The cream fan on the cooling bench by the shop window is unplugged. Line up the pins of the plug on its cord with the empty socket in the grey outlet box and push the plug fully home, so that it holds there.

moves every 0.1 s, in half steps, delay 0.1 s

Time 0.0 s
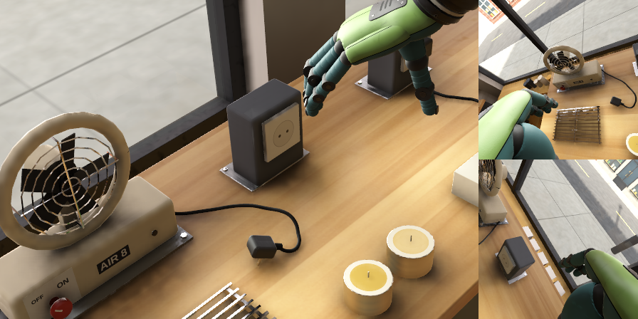C539 R545624521500600500404500529096t515488623i521606624m504606625r487607622l472604602e625623558 L528613412500600500596500472096t515512623i521394624m504394625r487393622l472396602e571595327

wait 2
Li501500500r500511501l500502501
Li502500500m501500500r500542494l502524507
Lm502500500r502563467l506554496
Lr503549448l507560467
Li501500500l505536455
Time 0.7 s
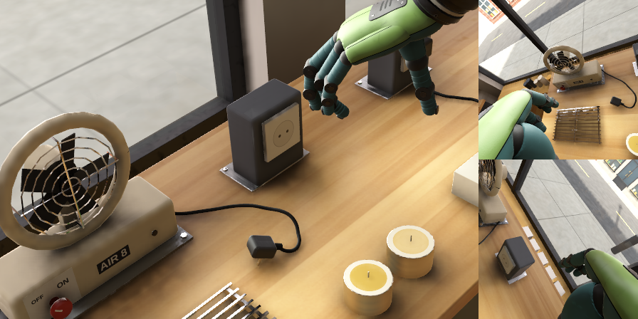C539 R545624521500600500404500529096t515488623i521606624m504606625r487607622l472604602e625623558 L528613412500600500596500472096t515512623i523395624m505394625r489452600l476440604e571595327

Ll501509466
Ll500499485
Li500502501r500499495
L498508500t500494501i500509501m500506500l500499498
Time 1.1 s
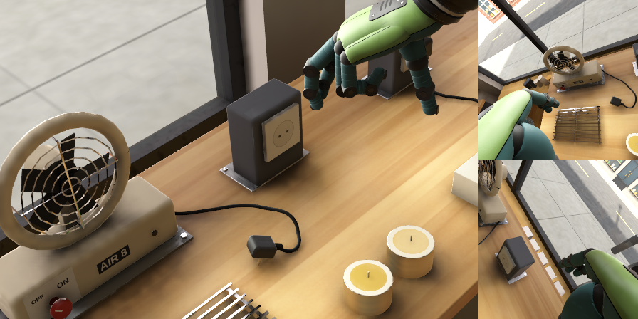C539 R545624521500600500404500529096t515488623i521606624m504606625r487607622l472604602e625623558 L528613412500600500596500472096t515512623i524395624m506394625r490461570l479462561e571595327

L496520497t500489501i500514501m500512500
L491544494t500488501i500512500m500512500
L483572491t500488500i500510500m500512500
L479592492t500495500i500504500m500505500e483564483
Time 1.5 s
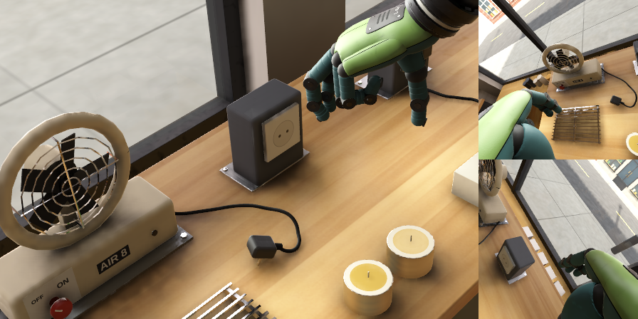C539 R545624521500600500404500529096t515488623i521606624m504606625r487607622l472604602e625623558 L527620411500600500596500472077t515500624i524410626m506406625r490460566l478461560e568603325

L474602496t500494500i500503500m500505500e498546486
L471606503t500494500
L470606511t501478499i499509500m500510499r500500498l501500498
L466602519t500496500i500502500m500503500r499500500l501500500
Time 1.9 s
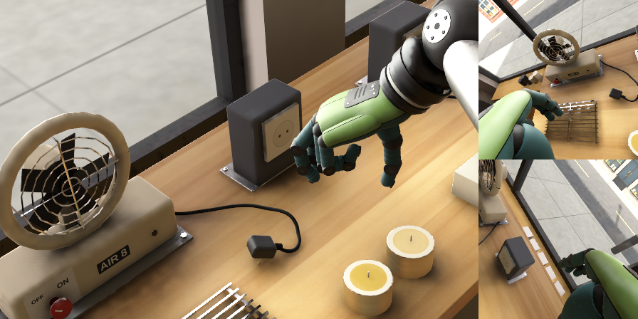C539 R545624521500600500404500529096t515488623i521606624m504606625r487607622l472604602e625623558 L520645412500600500596500471056t515487624i523416626m506415625r490460566l479461559e567610323

L463602528t500505500i500498500m501499500r500500501
L462594536500492500500r500500501l500500501
L463582540500480500500
L469562538500470502500
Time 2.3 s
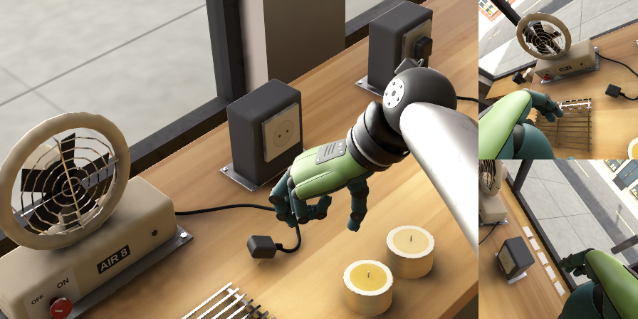C539 R545624521500600500404500529096t515488623i521606624m504606625r487607622l472604602e625623558 L513663418501600500597500476061t515491624i523415626m507414625r490460566l479461560e553619329

L476544533500464502500
L482532525500460502500
L484526522500460502500e443596565
L486522522500460500500
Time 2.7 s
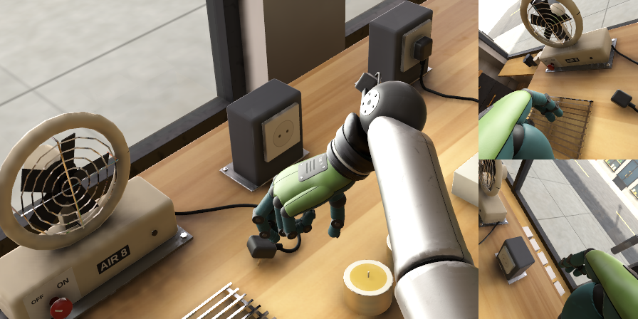C539 R545624521500600500404500529096t515488623i521606624m504606625r487607622l472604602e625623558 L508672425499600501600501503063t515492624i523414626m507414625r490460566l479461560e537642342

L486520522500460500500e459558566
L486522522500464502500e464526557
L489518520500466502500e466486543
L490516521500466500500e467456537
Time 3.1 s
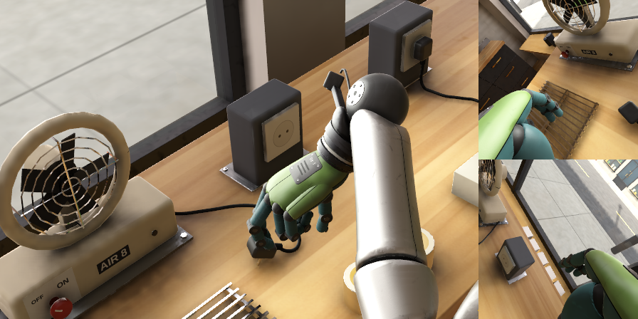C539 R545624521500600500404500529096t515488623i521606624m504606625r487607622l472604602e625623558 L505677431498600501594501534063t515492624i523414626m507414625r490460566l479461560e529648355

L489516520500466500500e469442538
L489518520500466500500e471444540
L489516520502464500500e472448546
L488516522502462500500e475454551
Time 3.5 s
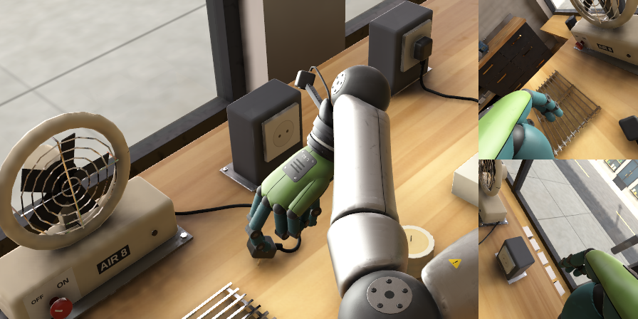C539 R545624521500600500404500529096t515488623i521606624m504606625r487607622l472604602e625623558 L502680435497600501584501554063t515492624i523414626m507414625r490460566l479461560e523636364

L488516522500460500500e477460553
L488516522500460500500e479466553
L490514523500462500500e483474552
L490514523500462500500e486480550
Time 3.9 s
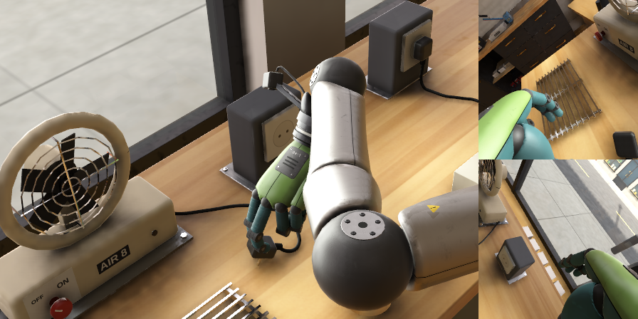C539 R545624521500600500404500529096t515488623i521606624m504606625r487607622l472604602e625623558 L500683440497600501564501577063t515492624i523414626m507414625r490460566l479461560e519629376

L490514523502462500500e488484549
L490514521502462500500e491486545
L490512521500462500500e492486545
L492512521500462500500e494482548
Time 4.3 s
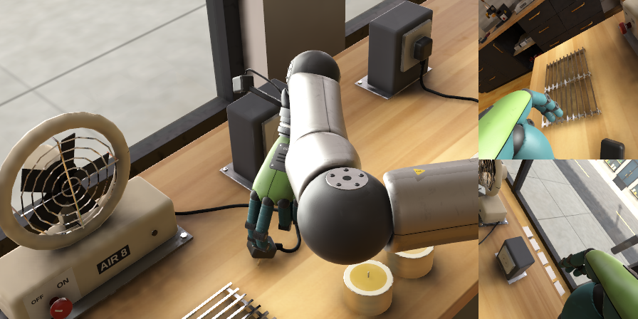C539 R545624521500600500404500529096t515488623i521606624m504606625r487607622l472604602e625623558 L498686445496600501539501592063t515492624i523414626m507414625r490460566l479461560e516626386

L493512519502460500500e496476546
L491512517502460500500e499472544
L491512517500462500500e501472545
L493512517500462500500e501478543
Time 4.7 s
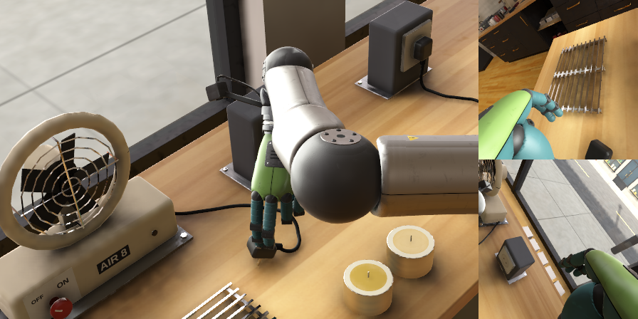C539 R545624521500600500404500529096t515488623i521606624m504606625r487607622l472604602e625623558 L496689449496600500510500599063t515492624i523414626m507414625r490460566l479461560e516620396

L493512517502462502500e500492536
L493516517502462502500
L493520517500464500500
L493526517500470500500
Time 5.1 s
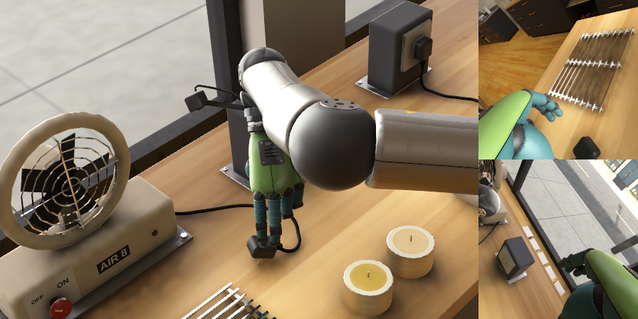C539 R545624521500600500404500529096t515488623i521606624m504606625r487607622l472604602e625623558 L495692453495600499481500598063t515492624i523414626m507414625r490460566l479461560e516621403

L494528513500482500500
L497528508
L500518502
L500506500502500500500
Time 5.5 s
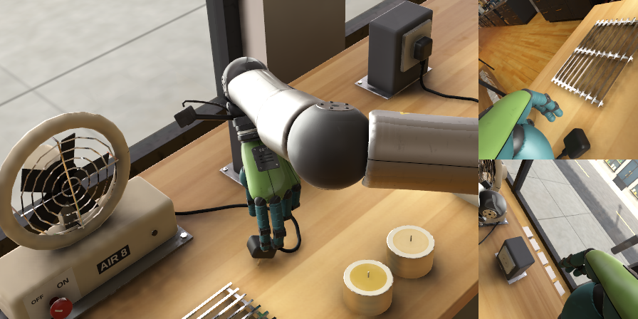C539 R545624521500600500404500529096t515488623i521606624m504606625r487607622l472604602e625623558 L494698455495600498470500595063t515492624i523414626m507414625r490460566l479461560e516624407

hold
hold
L500504502t500494500i500504500m500505500
L500508502
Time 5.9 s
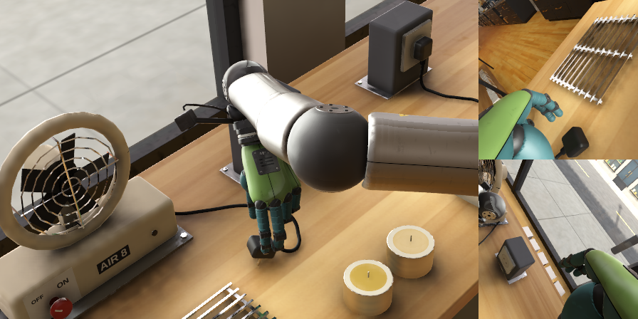C539 R545624521500600500404500529096t515488623i521606624m504606625r487607622l472604602e625623558 L494698455495600499470499595062t515492624i523414626m507414625r490460566l479461560e516625407

L500516500t500494500i500504500m500505500
L500524500500500502500t500496500i500504500m500505500
L500528500t500496500i500505500m500505500
L500526500t500496500i500505500m500505500
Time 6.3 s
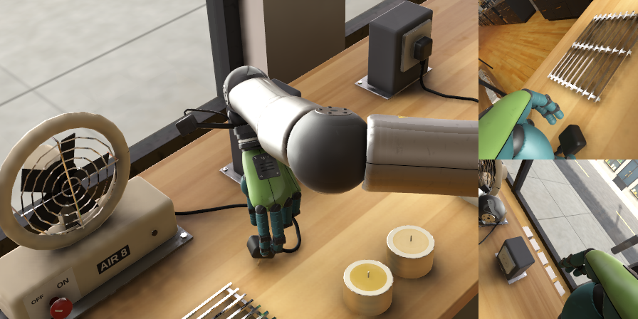C539 R545624521500600500404500529096t515488623i521606624m504606625r487607622l472604602e625623558 L493703455494600499470499595047t515484624i523421626m507422625r490460566l479461560e516627408

L500518500t500496500i500505500m500505500
L500512500t500496500i500506500m500505500
Lt500496500i500506500m500505500
Lt500496500i500506500m500505500
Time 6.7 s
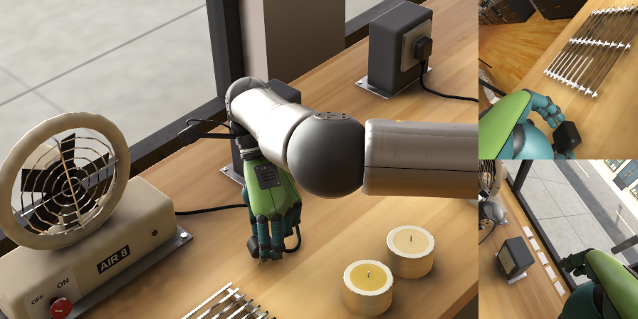C539 R545624521500600500404500529096t515488623i521606624m504606625r487607622l472604602e625623558 L493706455494600499470499595037t516480624i523427626m507428625r490460566l479461560e516628408

Lt499496500i500506500m500505500
Lt500497499i500503499m500501499
Lt501487497i500506498m499504498r500500498l500500498
Lt502478494i499509497m499508497r500500497
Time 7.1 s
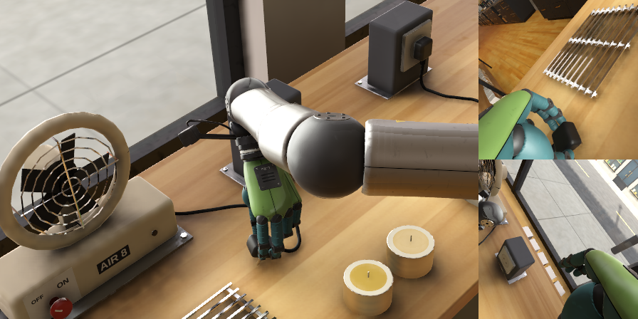C539 R545624521500600500404500529096t515488623i521606624m504606625r487607622l472604602e625623558 L493706455494600499470499595033t515479624i523431626m507431625r490460566l479461560e516628408

Lt502477494i499511497m499510497r500500497l501500497
Lt502477494i499512497m500511497r500500497
Lr500500497l501499497
Lr500500497
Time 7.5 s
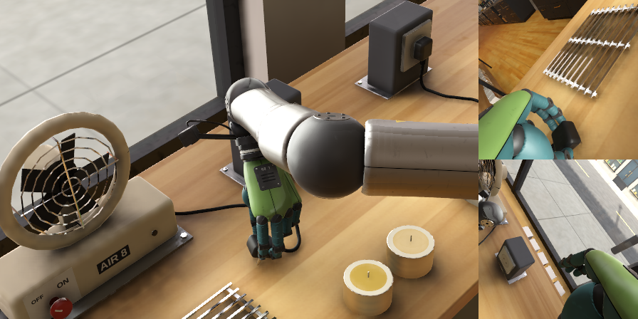C539 R545624521500600500404500529096t515488623i521606624m504606625r487607622l472604602e625623558 L493706455494600499470499595031t515477624i524431625m506431625r490460562l479461556e516628408

L500498500i498512497r500500497l500500498
L500490500r500499497l500500498
L502480502
L505466509499502504500r500499498l500499498
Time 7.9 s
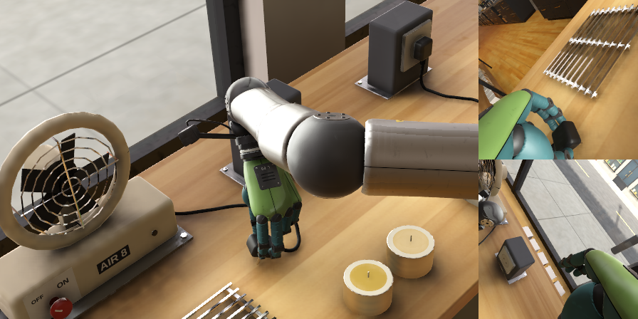C539 R545624521500600500404500529096t515488623i521606624m504606625r487607622l472604602e625623558 L493704455494600499470499595031t515477624i524431625m507431625r490460559l479460553e516627408

L510456516501506508500
L514456523504512515500
L518466525507518521500r499499499l500499499
L520476528508522528500
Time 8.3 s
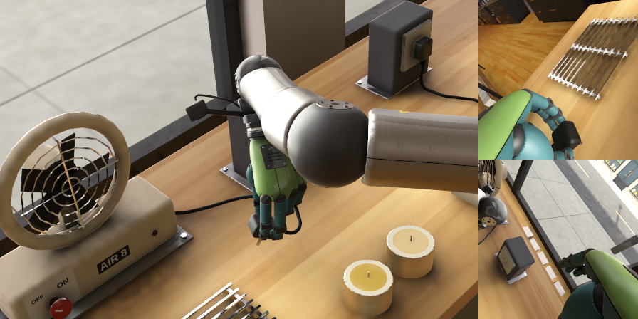C539 R545624521500600500404500529096t515488623i521606624m504606625r487607622l472604602e625623558 L496695460483599503479494598031t515477624i524431625m507431625r490459557l478459552e516622407

L520482526507524530500e504470501
L522486526508526528500t502477494r500498499
L522488528508524528500
L523490530507524530500
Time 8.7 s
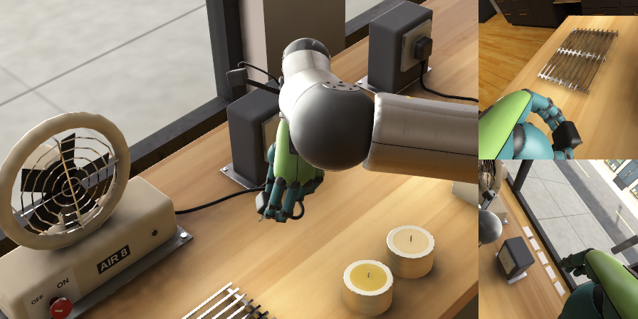C539 R545624521500600500404500529096t515488623i521606624m504606625r487607622l472604602e625623558 L499692465466593512497486599031t516477624i524431625m507431625r490457556l478458551e517616408

L525492531507524530500
L525496531508524528500
L523498530506524527500
L525498531505526529500
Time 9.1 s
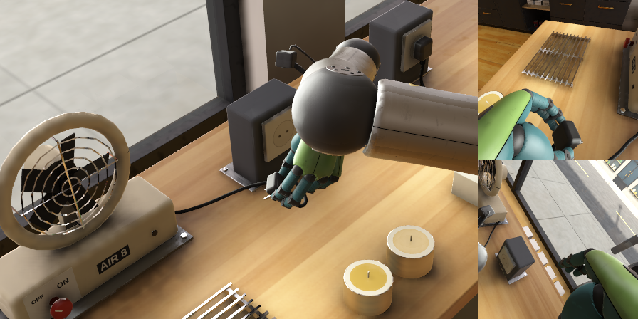C539 R545624521500600500404500529096t515488623i521606624m504606625r487607622l472604602e625623558 L504690472450583525518482597031t516477624i524431625m507431625r490457556l478458551e518615413

L525500531507526530500
L523502530508524528500
L523504530508524528500
L522504528507524530500
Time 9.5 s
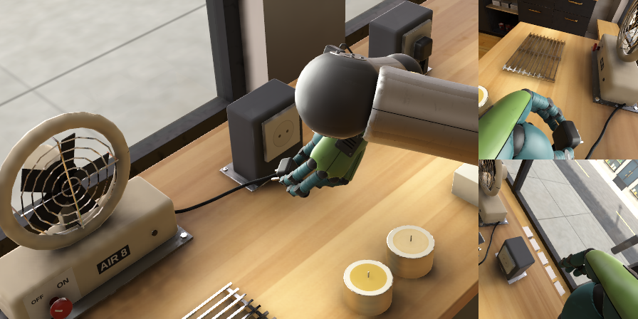C539 R545624521500600500404500529096t515488623i521606624m504606625r487607622l472604602e625623558 L508690479439568539540484590031t516477624i524431625m507431625r490457556l478458551e520615420

L522504528507526530500
L520506528508526528500
L516506525508524528500
L514506525508524528500e513510543
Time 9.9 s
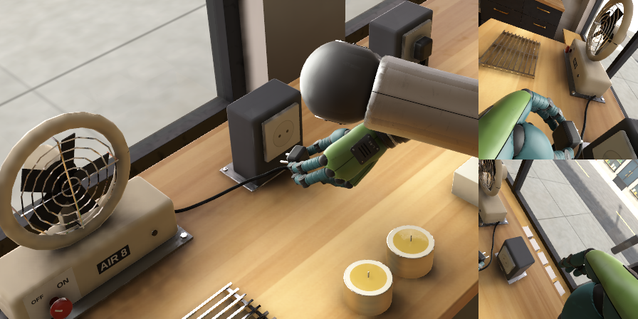C539 R545624521500600500404500529096t515488623i521606624m504606625r487607622l472604602e625623558 L512691486434551555559490580031t516477624i524431625m507431625r490457556l478458551e522617428

L512508526506522525500
L508506528505518521500
L503506529503514517500
L498504526503508509500
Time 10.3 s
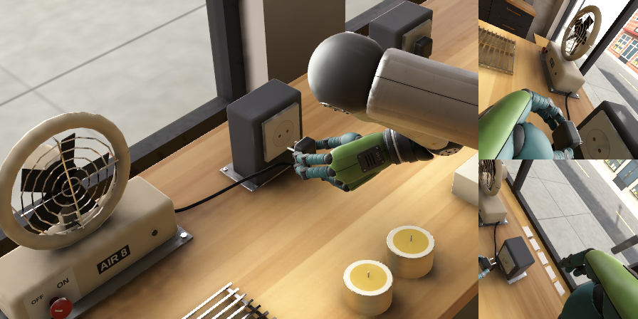C539 R545624521500600500404500529096t515488623i521606624m504606625r487607622l472604602e625623558 L515691493435537567572498570031t515477624i524431625m507431625r490457556l478458551e524620436

L493500519
L494500511
L499500504
hold
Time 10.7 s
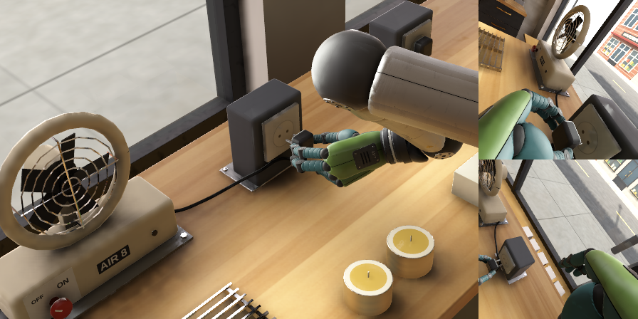C539 R545624521500600500404500529096t515488623i521606624m504606625r487607622l472604602e625623558 L514692496436535569573500568030t515477624i524431625m507431625r490457556l478458551e525620438

hold
L496498501502502500500
L493498505502504498500
L491500507502504498500t504478494m499511496
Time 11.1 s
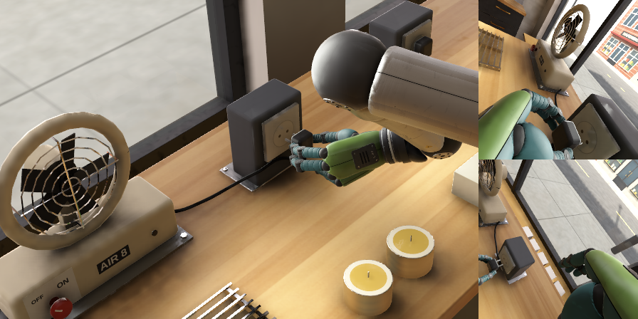C539 R545624521500600500404500529096t515488623i521606624m504606625r487607622l472604602e625623558 L513692497437534570574499568030t515477624i524431625m507431625r490457556l478458551e525620437

L490500509502504498500
L490500509502504498500
L491498507
L493500507
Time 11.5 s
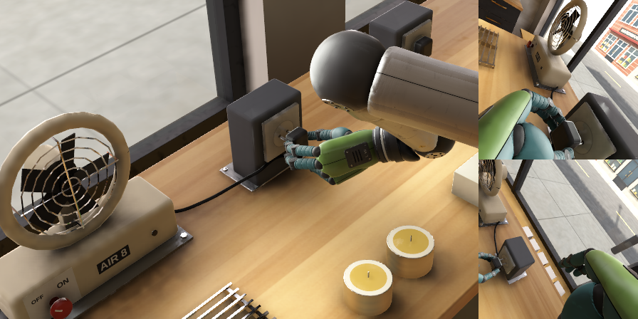C539 R545624521500600500404500529096t515488623i521606624m504606625r487607622l472604602e625623558 L511692498439534571575497566030t516477624i523431625m506431625r490457556l478458551e524619436

L495500507
L492500509
L492500509
hold
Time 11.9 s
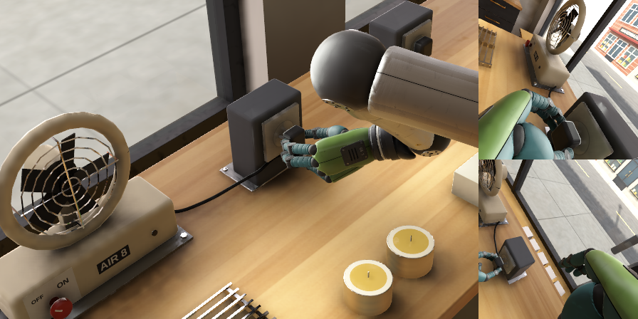C539 R545624521500600500404500529096t515488623i521606624m504606625r487607622l472604602e625623558 L510691500439534571575497566030t515477624i523432625m506431625r490457556l478458551e524619436

L495500505
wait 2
L495500505t504472491i498514496m500513495
L492500509t506459482i497522493m499520491r500500501
L490500513t507454478i497524491m499522490
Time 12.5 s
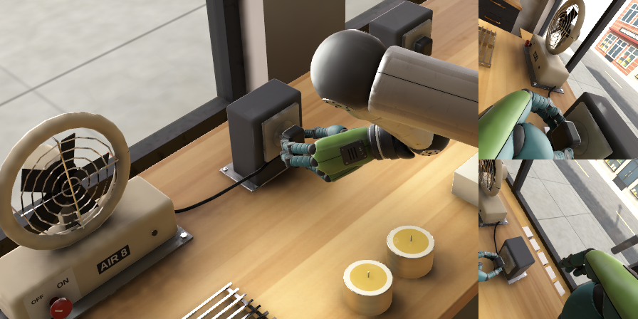C539 R545624521500600500404500529096t515488623i521606624m504606625r487607622l472604602e625623558 L510691500439534571575497566030t515477624i523432625m506432624r490457556l478458551e524619436

L488502514
L485502518r500500499
L485500520
L482500523
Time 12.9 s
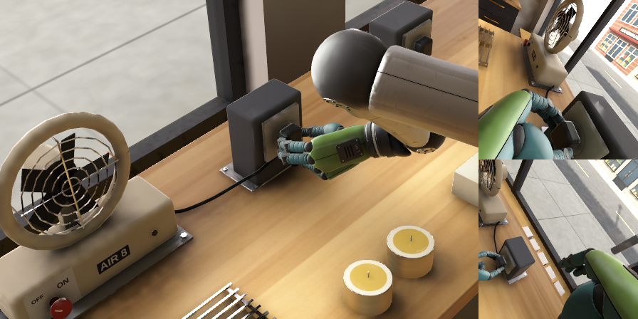C539 R546624521500600500404500529096t515488623i521606624m504606625r487607622l472604602e625623558 L508691501439534571575497566029t514476624i522432625m507432624r490457556l478458551e525619437

L479500527t506455478
L477500531
L479500531
L479500531
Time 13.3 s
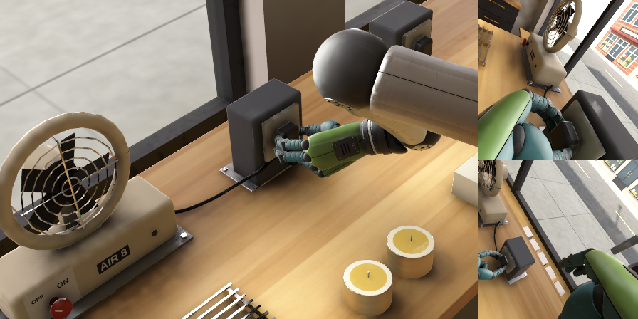C539 R546624520500600500404500529096t515488623i521606624m504606625r487607622l472604602e625623558 L507691503439535571575497566029t513476623i521432625m506432624r490457556l478458551e525619437

L479500531
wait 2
L481500527
L482500525
L487500518
L492500511
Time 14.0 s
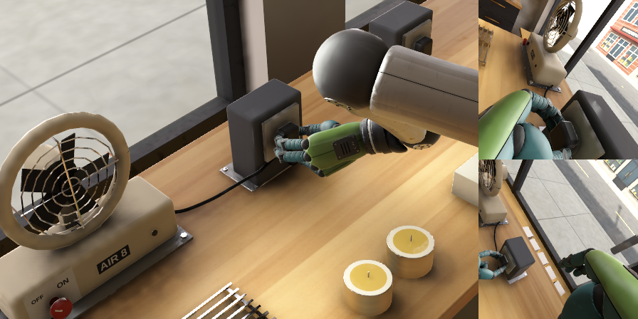C539 R546624521500600500404500529096t515488623i521606624m504606625r487607622l472604602e625623558 L507691503439535571575497566029t513476623i521432625m506431624r490457556l478458551e525619437

L497502506
L502502500
L505502497
L505500497
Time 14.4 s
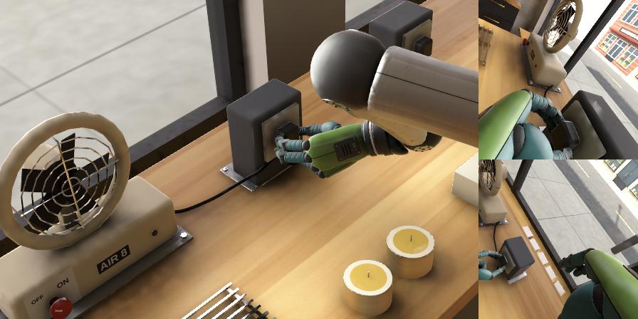C539 R545624521500600500404500529096t515488623i521606624m504606625r487607622l472604602e625623558 L508691502439534571575497566029t514476624i522432625m507431624r490457556l478458551e524619437

L505500497
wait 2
L503500496t502475493i500513497m499512496
L502500498t500499500i500501500m500501500
Lt500501500i500499500m500499500
Lt500501500i499498500m500498500
Lt500501500i499498500m500498500
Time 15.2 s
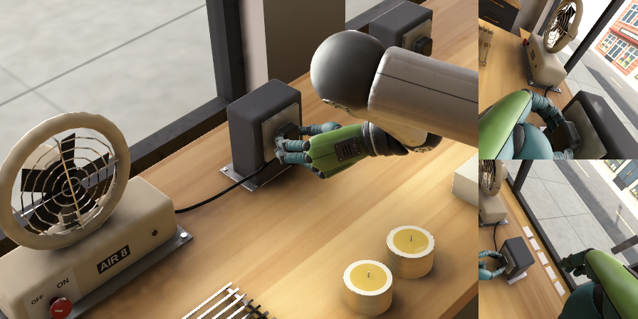C539 R545624521500600500404500529096t515488623i521606624m504606625r487607622l472604602e625623558 L508691502439534571575497566034t514479624i522429625m507429625r490457556l478458551e524619436

L503500496t500502500i499498500m500498500
L507498493t500508500i500492500m500492500r500502504l501502502
L512494486t501512500i501487500m500487500r500501503l501503503
L522484475t501514500i502483500m500483500r500502507l500502505e501484494
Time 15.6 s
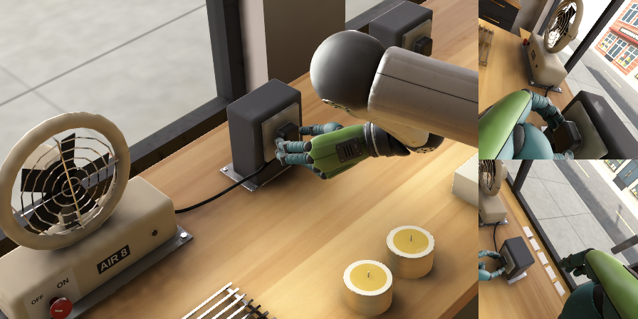C539 R545624521500600500404500529096t515488623i521606624m504606625r487607622l472604602e625623558 L509691500439534571575497566050t514486624i522421626m507421625r490458559l479460553e524619436

L532472467t501511500i501487500m500487500r500501505
L534456463t500507500i501494500m500494500r500500504l501500503
L534446463t500503500m500499500r500500502l501500502
L529442470r500500502
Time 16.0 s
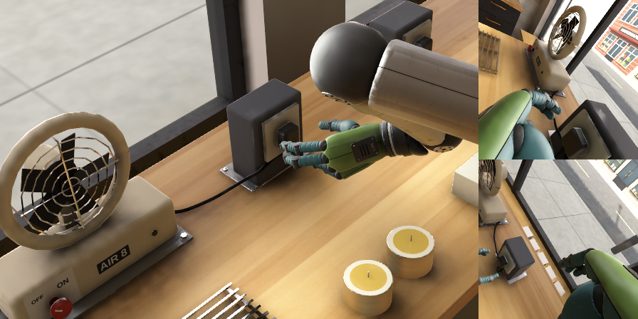C539 R545624521500600500404500529096t515488623i521606624m504606625r487607622l472604602e625623558 L516684494439534572575497566073t515497624i523409626m507409625r490459564l479461557e524612432

L520446479l500500502
L512460488r500501501
L507476495
L502490498r500500501
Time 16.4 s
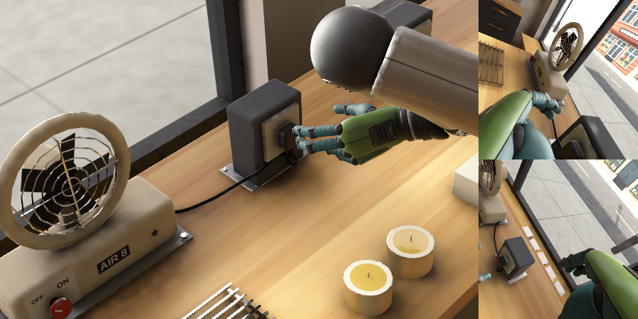C539 R545624521500600500404500529096t515488623i521606624m504606625r487607622l472604602e625623558 L520673489439534571575497566073t515497624i524409626m507409625r490460566l479461559e524606428

hold
hold
hold
hold
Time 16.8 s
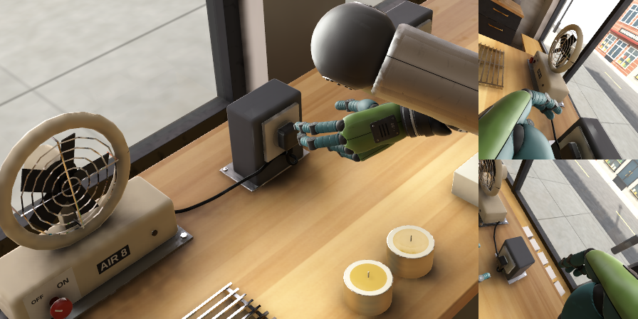C539 R545624521500600500404500529096t515488623i521606624m504606625r487607622l472604602e625623558 L520673489439534571575497566073t515497624i524409626m507409625r490460566l479461559e524606428

hold
hold
hold
hold
